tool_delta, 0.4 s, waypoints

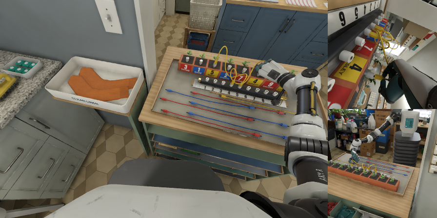R 524 496 575, 34 29 89, -91 -12 39, 0, tips 16 39 104, 19 55 107, 6 45 63, -10 42 56, -22 42 51. Base. Head 3 57. Camera 631, 0 85 53, 100 0 0

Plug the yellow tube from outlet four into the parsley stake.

R514494505500501499500t503512493i503485491m500500500r500500500l501500500 B500500500
